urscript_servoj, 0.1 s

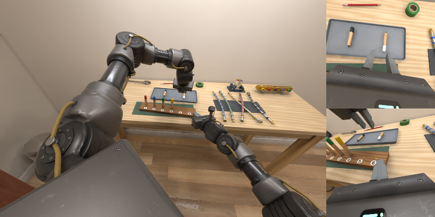R joints 60 -21 -80 49 -10 -14 -122, 593 354 33, 45 83 -33, 88 -47 0, 0. L joints 111 48 -124 88 -64 -21 -19, 648 516 92, 46 38 -80, 57 -82 -6, 31. Torso joints 650. Camera 103 64 535, 49 58 -65, 76 -64 0
servoj([1.0472, -0.3649, -1.3933, 0.8493, -0.1679, -0.2409, -2.1295]) # right
rq_move(255) # right
servoj([1.9320, 0.8435, -2.1657, 1.5311, -1.1210, -0.3719, -0.3305]) # left
rq_move(183) # left
set_torso([0.650])

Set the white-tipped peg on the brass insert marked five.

servoj([1.0480, -0.3710, -1.3950, 0.8289, -0.1811, -0.2379, -2.1273]) # right
servoj([1.8684, 0.8289, -2.1826, 1.5496, -1.0333, -0.5719, -0.2598]) # left
